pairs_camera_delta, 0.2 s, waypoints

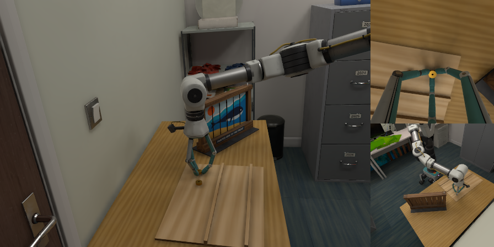R 48 168 1083, 8 92 39, 55 -36 75, 16, tips 0 -14 198, 13 8 199, -13 7 199. Base. Camera 595, -8 -92 -38

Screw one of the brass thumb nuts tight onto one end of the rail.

position x=+1 y=-14 z=-5 grip=-15 thumb thumb_x=+0 thumb_y=+10 thumb_z=-4 index index_x=-17 index_y=-10 index_z=-7 middle middle_x=+15 middle_y=-8 middle_z=-6
